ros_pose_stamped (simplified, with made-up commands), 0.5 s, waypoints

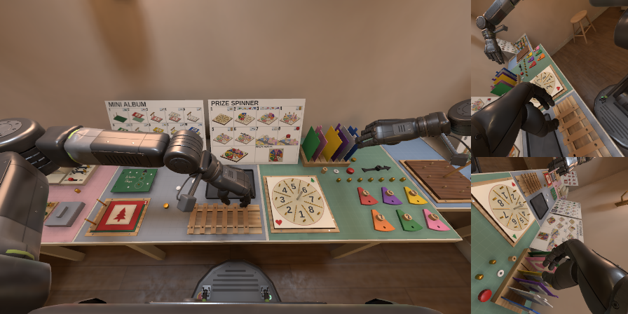R 496 -469 208, 50 3 -86, 0 100 4, 8, tips 15 36 124, 24 58 126, 6 58 125, -10 40 66, -21 39 60. L 292 -1 173, 0 1 -100, 1 100 1, 26, tips 16 -26 125, 23 -67 125, 6 -68 125, -10 -40 66, -22 -40 59. Base. Head 0 47. Camera 84 -5 605, 66 0 -75, 0 -100 0
right_pose: {position: {x: 0.4959, y: -0.4689, z: 0.2085}, orientation: {x: 0.007, y: 0.965, z: 0.018, w: 0.260}}
right_gripper: {position: 0.0077}
right_thumb: {thumb_x: 0.0152, thumb_y: 0.0356, thumb_z: 0.1245}
right_index: {index_x: 0.0238, index_y: 0.0584, index_z: 0.1256}
right_middle: {middle_x: 0.0064, middle_y: 0.0582, middle_z: 0.1255}
right_ring: {ring_x: -0.0097, ring_y: 0.0401, ring_z: 0.0662}
right_little: {little_x: -0.0210, little_y: 0.0393, little_z: 0.0598}
left_pose: {position: {x: 0.2917, y: -0.0013, z: 0.1729}, orientation: {x: -0.003, y: -1.000, z: -0.004, w: 0.000}}
left_gripper: {position: 0.0264}
left_thumb: {thumb_x: 0.0155, thumb_y: -0.0261, thumb_z: 0.1248}
left_index: {index_x: 0.0234, index_y: -0.0674, index_z: 0.1253}
left_middle: {middle_x: 0.0061, middle_y: -0.0677, middle_z: 0.1255}
left_ring: {ring_x: -0.0098, ring_y: -0.0398, ring_z: 0.0658}
left_little: {little_x: -0.0215, little_y: -0.0396, little_z: 0.0593}
base: {forward: 0.0000, left: 0.0000, turn_left: 0.000}
head: {pan: 0.001, tilt: 0.820}

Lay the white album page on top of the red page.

right_pose: {position: {x: 0.4960, y: -0.4686, z: 0.2085}, orientation: {x: 0.007, y: 0.965, z: 0.018, w: 0.260}}
right_thumb: {thumb_x: 0.0152, thumb_y: 0.0358, thumb_z: 0.1244}
right_index: {index_x: 0.0234, index_y: 0.0591, index_z: 0.1260}
right_ring: {ring_x: -0.0097, ring_y: 0.0401, ring_z: 0.0665}
right_little: {little_x: -0.0205, little_y: 0.0393, little_z: 0.0593}
left_pose: {position: {x: 0.2918, y: -0.0011, z: 0.1729}, orientation: {x: -0.003, y: -1.000, z: -0.004, w: 0.000}}
left_gripper: {position: 0.0267}
left_thumb: {thumb_x: 0.0156, thumb_y: -0.0260, thumb_z: 0.1248}
left_index: {index_x: 0.0234, index_y: -0.0674, index_z: 0.1254}
left_middle: {middle_x: 0.0061, middle_y: -0.0677, middle_z: 0.1254}
left_little: {little_x: -0.0214, little_y: -0.0396, little_z: 0.0586}
base: {forward: 0.0112, left: -0.0467, turn_left: 0.000}
